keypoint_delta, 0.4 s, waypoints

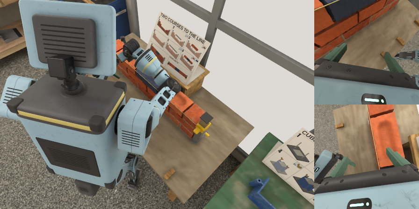R -219 886 886, -36 84 40, 74 0 67, 110. L -277 984 760, 70 71 -12, -17 0 -99, 110. Base. Camera 1191, 0 85 52, 100 0 0

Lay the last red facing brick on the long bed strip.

R518442492500500500500500500 L500500500 B500500500
